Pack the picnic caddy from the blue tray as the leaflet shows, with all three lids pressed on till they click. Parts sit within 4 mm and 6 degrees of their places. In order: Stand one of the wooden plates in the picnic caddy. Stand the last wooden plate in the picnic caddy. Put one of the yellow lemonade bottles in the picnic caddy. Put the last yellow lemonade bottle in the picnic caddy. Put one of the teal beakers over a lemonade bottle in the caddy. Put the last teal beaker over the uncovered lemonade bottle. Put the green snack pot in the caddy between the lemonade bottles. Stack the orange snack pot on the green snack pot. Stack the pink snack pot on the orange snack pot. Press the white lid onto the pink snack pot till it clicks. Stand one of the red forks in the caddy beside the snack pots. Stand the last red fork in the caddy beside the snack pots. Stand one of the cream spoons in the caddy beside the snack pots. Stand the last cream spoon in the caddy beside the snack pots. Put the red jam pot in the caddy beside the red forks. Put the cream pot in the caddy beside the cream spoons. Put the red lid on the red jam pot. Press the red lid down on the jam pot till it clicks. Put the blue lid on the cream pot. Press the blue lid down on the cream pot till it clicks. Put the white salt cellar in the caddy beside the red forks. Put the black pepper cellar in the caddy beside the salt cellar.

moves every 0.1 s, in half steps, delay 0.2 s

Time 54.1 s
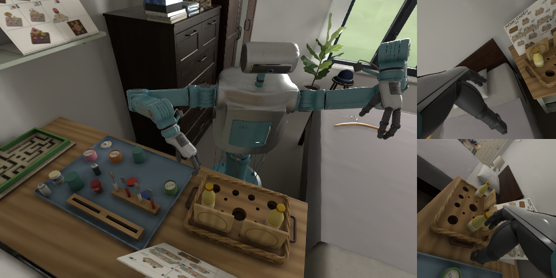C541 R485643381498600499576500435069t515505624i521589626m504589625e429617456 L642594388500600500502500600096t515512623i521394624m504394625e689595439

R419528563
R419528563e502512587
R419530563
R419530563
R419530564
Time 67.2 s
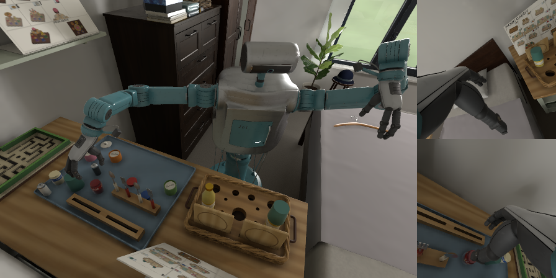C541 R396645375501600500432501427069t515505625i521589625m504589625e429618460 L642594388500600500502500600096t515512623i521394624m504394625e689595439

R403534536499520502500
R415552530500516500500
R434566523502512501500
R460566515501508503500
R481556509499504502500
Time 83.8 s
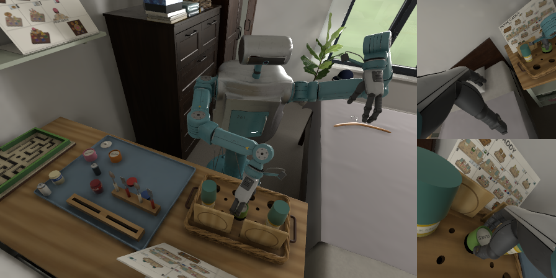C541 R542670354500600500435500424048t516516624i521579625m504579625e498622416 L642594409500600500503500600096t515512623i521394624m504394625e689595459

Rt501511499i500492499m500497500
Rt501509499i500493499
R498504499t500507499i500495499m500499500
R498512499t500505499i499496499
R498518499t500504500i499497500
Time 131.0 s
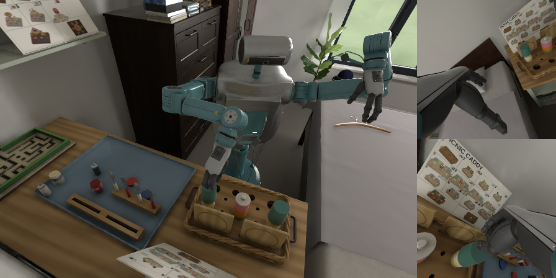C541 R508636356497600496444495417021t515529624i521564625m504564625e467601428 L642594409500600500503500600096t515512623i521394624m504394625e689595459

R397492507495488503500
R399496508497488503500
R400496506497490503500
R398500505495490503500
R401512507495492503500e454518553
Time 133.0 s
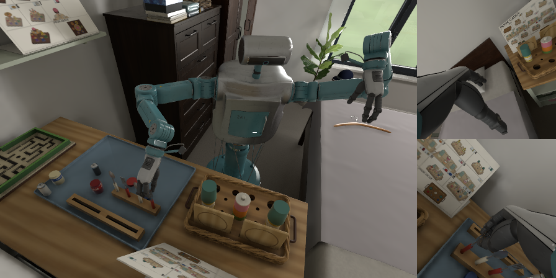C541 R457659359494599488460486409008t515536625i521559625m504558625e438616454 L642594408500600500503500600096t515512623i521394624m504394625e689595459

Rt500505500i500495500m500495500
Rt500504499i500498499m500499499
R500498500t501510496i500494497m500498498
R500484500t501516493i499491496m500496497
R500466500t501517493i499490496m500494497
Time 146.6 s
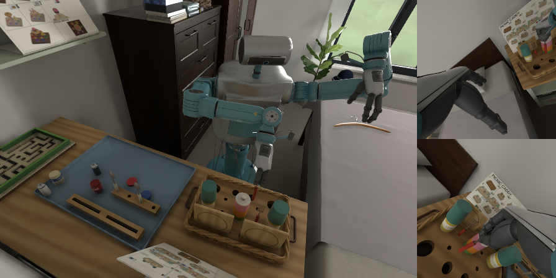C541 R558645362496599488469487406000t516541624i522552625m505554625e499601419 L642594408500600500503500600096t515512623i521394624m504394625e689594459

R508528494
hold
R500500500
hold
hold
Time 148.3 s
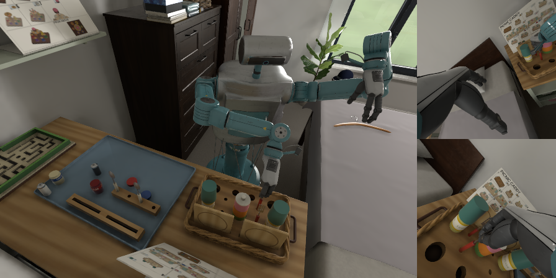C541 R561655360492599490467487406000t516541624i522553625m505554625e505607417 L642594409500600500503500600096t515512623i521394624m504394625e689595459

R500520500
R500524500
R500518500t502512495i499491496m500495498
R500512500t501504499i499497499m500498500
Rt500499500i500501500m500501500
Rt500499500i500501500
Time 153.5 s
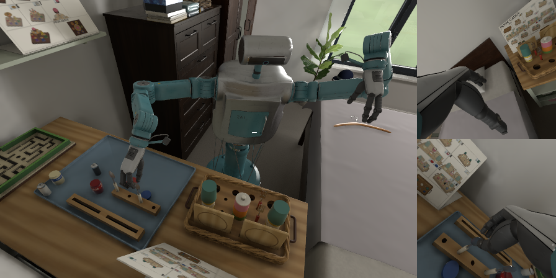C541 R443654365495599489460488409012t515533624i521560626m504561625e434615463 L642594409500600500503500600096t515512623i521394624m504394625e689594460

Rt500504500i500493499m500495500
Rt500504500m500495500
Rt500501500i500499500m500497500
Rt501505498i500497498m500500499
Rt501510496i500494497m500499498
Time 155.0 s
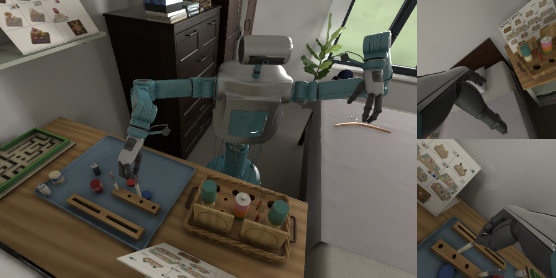C541 R445636364495599489460488409000t515538624i521553625m504554625e437609458 L642594409500600500503500600096t515512623i521394624m504394625e689594460

R582442459500496500500e547460444 Le499506496
R592460456500496500500e552468443
R597468457500496500500
R599472466499496502500
R603474472497496501500
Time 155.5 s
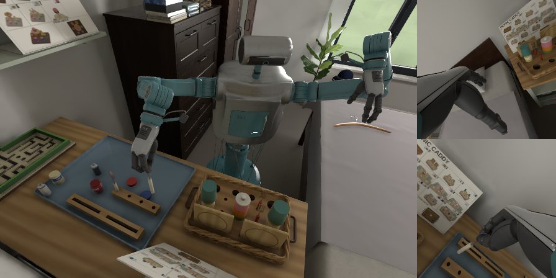C541 R466619354496599489463488408000t515538624i521553625m504554625e450598443 L642594408500600501502499600096t515512623i521394624m504394625e689595459

R606476483498496499500
R607474494500496500500e556470469
R607474507500494500500e551468478
R606478515
R605490521500496500500t502510497
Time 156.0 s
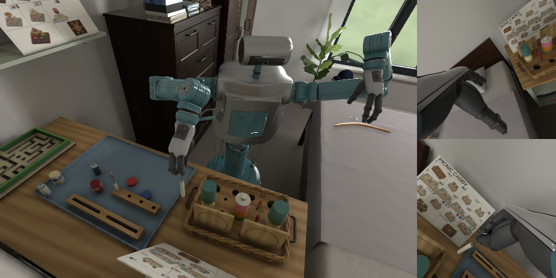C541 R494612349495599489467488407000t515538624i521553625m504554625e466591433 L642594408500600500503500600096t515512623i521394624m504394625e689595459

R602506522501496498500
R588538520501496498500
R569570515e516518484
R541594509e500528487
R519606506
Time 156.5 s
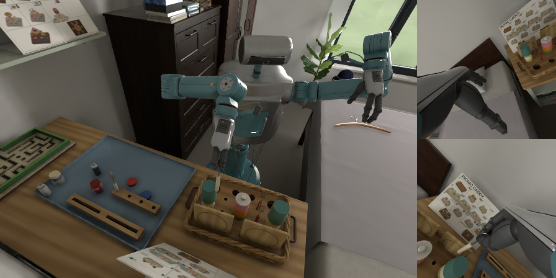C541 R520615355496599488470488405000t515538624i521553625m504554625e475591428 L642594409500600500502500600096t515512623i521394624m504394625e689595459

R506606502
R500596500
R500578500
R500558500
R500530500
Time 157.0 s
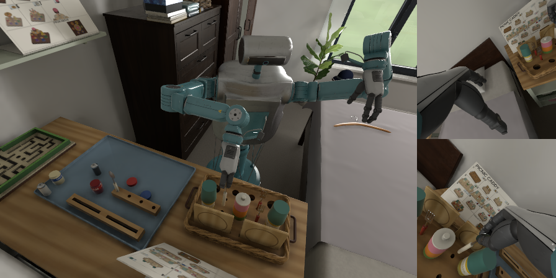C541 R524642356496599488470488405000t515538624i521553625m504554625e472603425 L642594409500600500503500600096t515512623i521394624m504394625e689595459

hold
R500500500
hold
hold
hold
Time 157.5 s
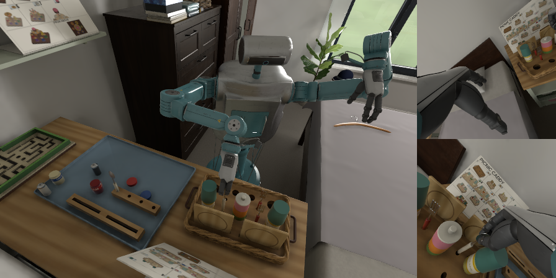C541 R524647356496599488470488405000t515538624i521553625m504554625e472605425 L642594409500600500503500600096t515512623i521394624m504394625e689595459

R498502499502506501500e507494498
R498508499502514501500e514496494
R501512498502510501500e513502493
R501514498e503502499
R498516499
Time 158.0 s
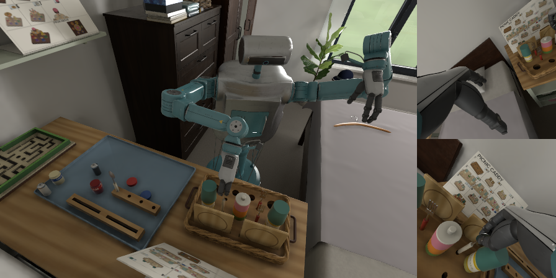C541 R524649356496599490464489407000t515538624i521553625m504554625e474605424 L642594409500600500503500600096t515512623i521394624m504394625e689595459

R499514502
hold
hold
hold
R500510500
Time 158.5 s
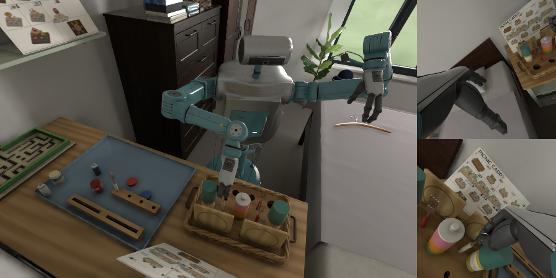C541 R524652356495599490464489407000t515538624i521553625m504554625e474605424 L642594409500600500503500600096t515512623i521394624m504394625e689595459

R500520500501502498500
R500524500
R500520500500500500500t502508498i499494498m500498499
R500512500t501503499i500498499m500499499
R500506500t500499500i500501500m500501500
Rt500499500i500501500m500502500
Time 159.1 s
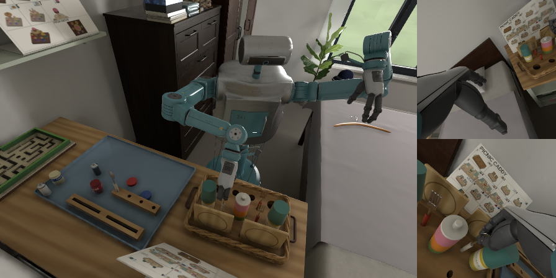C541 R524656356496599490464490407000t515538624i521553625m504554625e473608424 L642594409500600500503500600096t515512623i521394624m504394625e689595459

R500500500t500498500i500502500m500502500
Rt500498500i500502500m500503500
Rt500494500i500507500m500506500
Rt500496500i500507500
Rm500504500
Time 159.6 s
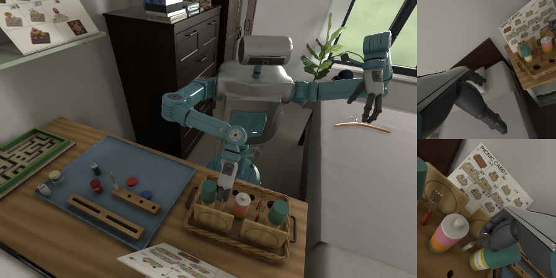C541 R524657356496599490464489407008t515534624i521557625m504558625e473608424 L642594409500600500503500600096t515512623i521394624m504394625e689595459

hold
hold
hold
hold
hold
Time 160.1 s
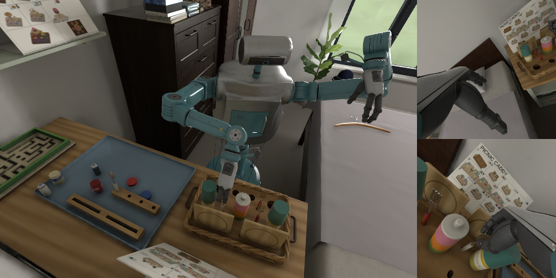C541 R524656356496599490464489407016t515532624i521562625m504562625e473608424 L642594409500600500503500600096t515512623i521394624m504394625e689595459

hold
hold
hold
hold
hold
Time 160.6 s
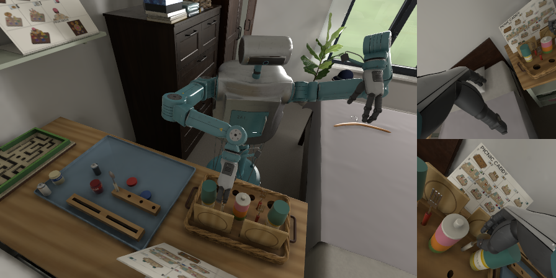C541 R524656356496599490464489407016t515532624i521562625m504562625e473608424 L642594409500600500503500600096t515512623i521394624m504394625e689595459

R500474500
R498448499
R487430502
R468428507t500497500i500503500m500503500e479466519
R438442512e454474532
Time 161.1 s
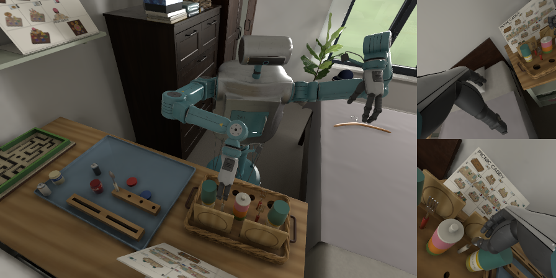C541 R523647356496599490464489407016t515532624i521562625m504562625e473604425 L642594409500600500503500600096t515512623i521394624m504394625e689595459

R415462517e436484543
R401484521500502500500
R397498522
R397504522
R397506522
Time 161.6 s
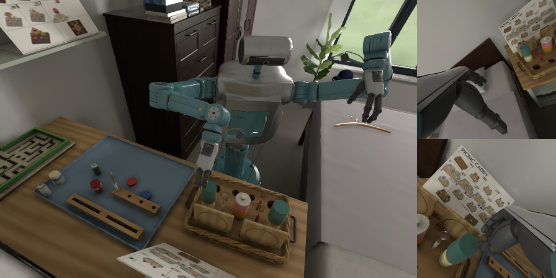C541 R501638360496599490463489408021t515529624i521565625m504565625e457602436 L642594409500600500503500600096t515512623i521394624m504394625e689595459

R397508522500502500500e440516563
R397508522e449512561
R397506522499502502500
R397508520
R397508520
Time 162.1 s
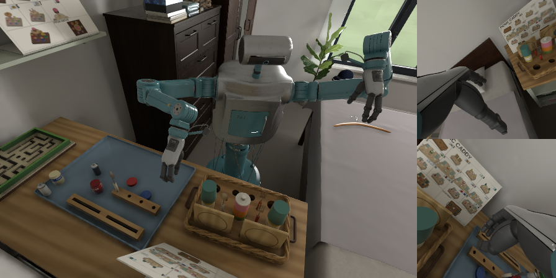C541 R473640366496599490462489408021t515529624i521565625m504565625e441607452 L642594409500600500503500600096t515512623i521394624m504394625e689595459

R397506522
R397508522500502500500
R397508522
R395508519
R397506520498502499500
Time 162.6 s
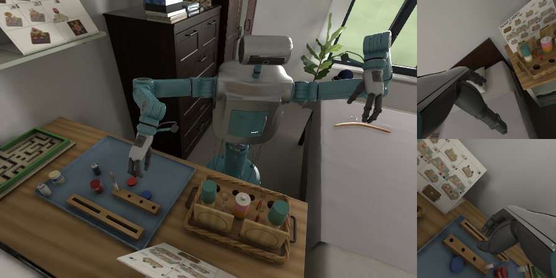C541 R445642371495599490461489409021t515529624i521565625m504565625e433613466 L642594409500600500503500600096t515512623i521394624m504394625e689595459

R401508521
R408506519
R424504516499500502500
R444504512
R471502505
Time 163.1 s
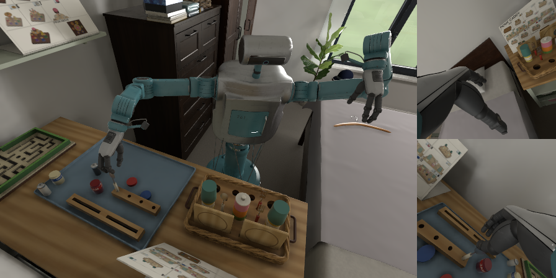C541 R420644376496599489461488409021t515529624i521565625m504565625e430616474 L642594409500600500503500600096t515512623i521394624m504394625e689595459

R491500501
R500500500
hold
R500502500
R502516501
R501534503t500503500i500497500m500498500
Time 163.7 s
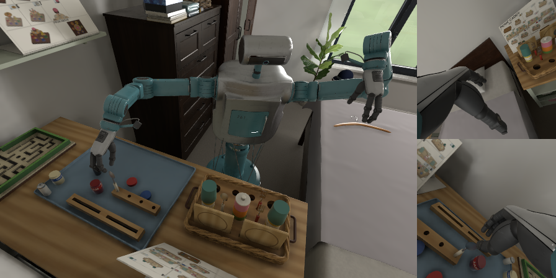C541 R416644377495599489461488409021t515529624i521565625m504565625e430616475 L642594409500600500503500600096t515512623i521394624m504394625e689595459

R501546503t500505500i500495500m500496500
R499548502t500505500i500495500
R499542502t500505500i500495500m500496500
R500532500t500504500i500495500m500496500
R500518500t500504500i500494500m500496500
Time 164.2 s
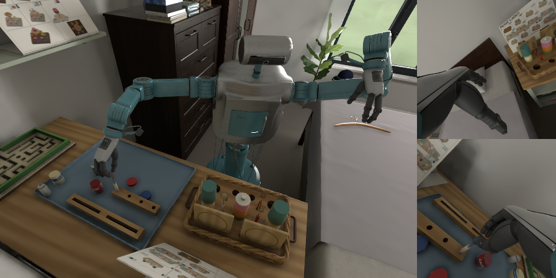C541 R416655377495599489461488409011t515534624i521560626m504561625e430618477 L642594409500600500503500600096t515512623i521394624m504394625e689595459

Rt500504500i500494500m500496500
Rt500504500i500494499m500496500
Rt500499500i500498499m500496500
Rm500496500
Rt500502499i500499499m500501500
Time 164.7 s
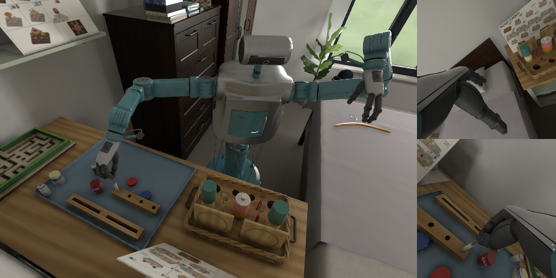C541 R416657377495599489461488409002t515537625i521553626m504555625e430619477 L642594409500600500503500600096t515512623i521394624m504394625e689595459

R500496500t501508498i499496499m500501500
R500482500t501513496i499493498m500499499
R503466499t501513496i499491497m500496498
R504452499
R510444501
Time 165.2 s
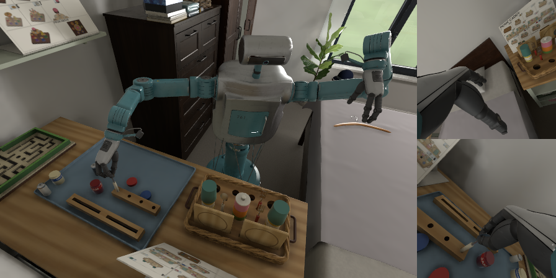C541 R416654377495599489461488409000t515539624i521553625m504555625e430618477 L642594409500600500503500600096t515512623i521394624m504394625e689595459

R534440506
R563442512
R587458517
R601474519500498500500
R607490519500496500500
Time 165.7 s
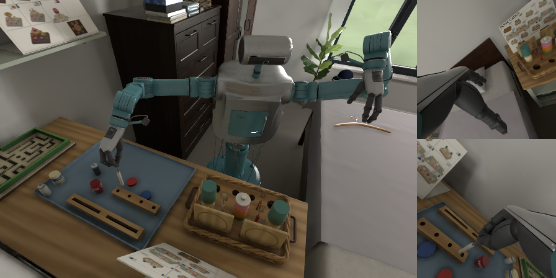C541 R429639380495599488461487409000t514539624i521553625m504555625e430616477 L642594409500600500503500600096t515512623i521394624m504394625e689595459

R608496515
R610498512503496499500
R611498508e507482464
R610498503501496498500
R611496500500496500500
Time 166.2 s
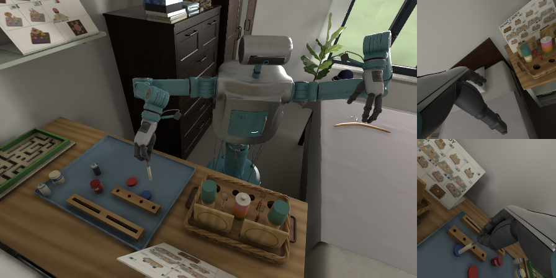C541 R458638384495599489463488408000t514539624i521553625m504555625e431614471 L642594409500600500502500600096t515512623i521394624m504394625e689595459

R611498493
R611498489501496498500
R610498484501496498500e543476423
R607498479501496498500e554472421
R607498473500496500500e563476419
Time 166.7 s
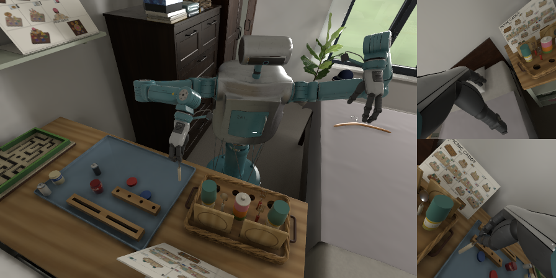C541 R488637382496599488466488407000t514539624i521553625m504555625e440608453 L642594409500600500502500600096t515512623i521394624m504394625e689595459

R606498469500496500500e571478422
R605502466500496500500
R603510466
R594524469500498500500
R580536473
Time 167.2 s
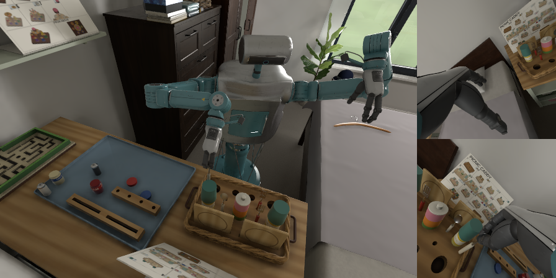C541 R516638374496599489469488406000t514539624i521553625m504555625e460603433 L642594408500600500502500600096t515512623i521394624m504394625e689595459

R552544481499498497500e543512472
R528544490
R509528497
R502510501
hold
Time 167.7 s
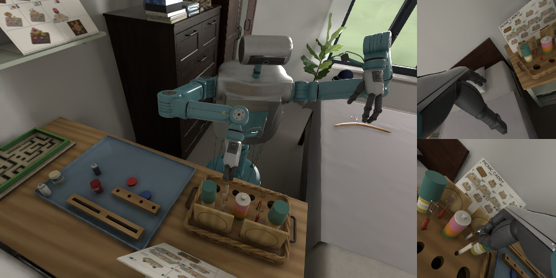C541 R529647370497599489470488405000t514539624i521553625m504555625e470607426 L642594409500600500503500600096t515512623i521394624m504394625e689595459

hold
R498502499500504500500
R498504499503510499500
R499504497503512497500
R499504497501510496500
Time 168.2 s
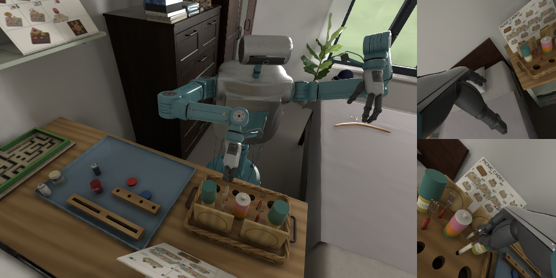C541 R529648370497599489467489406000t514539624i521553625m504555625e470607425 L642594409500600500503500600096t515512623i521394624m504394625e689595459

R500508500501506498500
R500514500
R500516500
R500514500
R500508500
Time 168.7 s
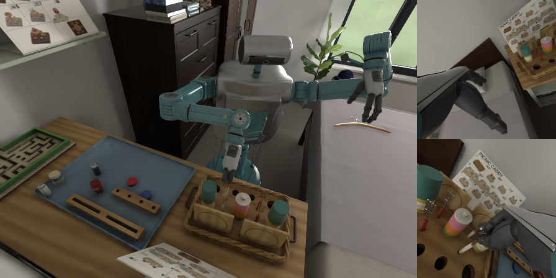C541 R529651370498599490462490408000t514539624i521553625m504555625e471609425 L642594409500600500503500600096t515512623i521394624m504394625e689595459

hold
hold
hold
R499510502500502500500
R499520502
R500524500
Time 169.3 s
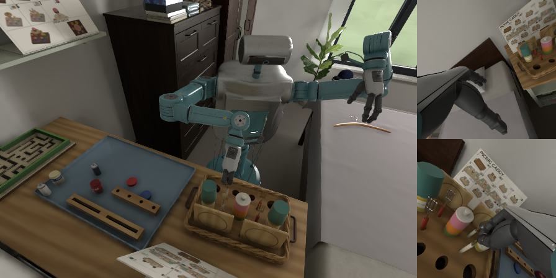C541 R529652370498599490461490408000t514539624i521553625m504555625e471609425 L642594409500600500503500600096t515512623i521394624m504394625e689595459

R501520498t502508498i499494498
R500510500t501503499i500498499m500499499
R500504500t500499500i500501500m500501500
Rt500499500i500501500m500502500
Rt500498500i500502500m500502500
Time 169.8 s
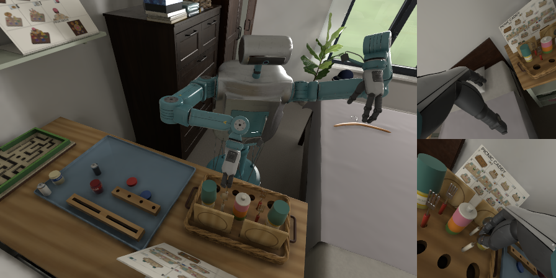C541 R529656370498599490461490408002t515538624i521554626m504555625e471612424 L642594409500600500503500600096t515512623i521394624m504394625e689595459

R500502500t500498500i500502500m500503500
Rt500494500i500507500m500506501
Rt500495500i500507500m500505500
hold
Rt501499500
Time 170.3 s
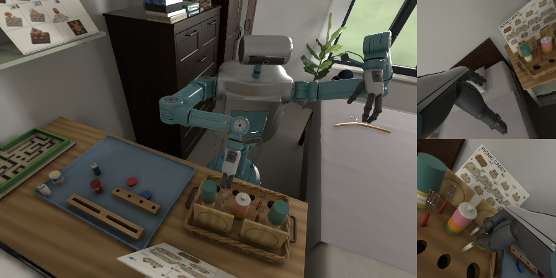C541 R529657370498599490461490408013t514532624i521560626m504561625e471612424 L642594409500600500503500600096t515512623i521394624m504394625e689595459

hold
hold
hold
R500474500
R497448501
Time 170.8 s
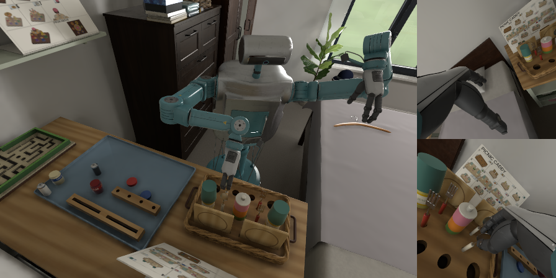C541 R529657370498599490461490408016t515531624i521562626m504562625e471612424 L642594409500600500503500600096t515512623i521394624m504394625e689595459

R486430504e490462512
R470430509500502500500t500498500i500503500m500503501e477460520
R441446519502504501500t500492500i500508500m500508501e454476532
R416470528503506499500t500487500i500513500m500513500e436490545
R401490529503508499500t500483500i500516500m500516500
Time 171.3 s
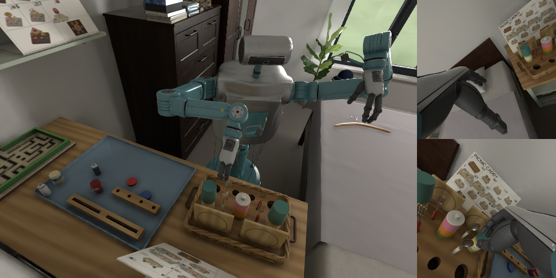C541 R522641372498600490460490409021t515529624i521565626m504565626e466604428 L642594409500600500503500600096t515512623i521394624m504394625e689595459

R398504531502508501500t500488500
R399512529502510501500
R399516527503510499500
R398516524504510499500
R398516522504510501500e452514567
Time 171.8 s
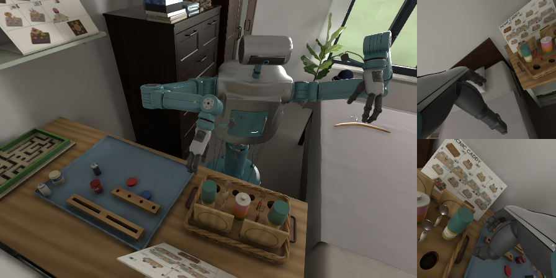C541 R495642380498600492453492412053t515513625i521581626m504581626e446608444 L642594409500600500503500600096t515512623i521394624m504394625e689595459

R397514520502512501500e454512572
R396514515503512499500
R395516513503512499500
R396516511502512501500
R396514509502512501500
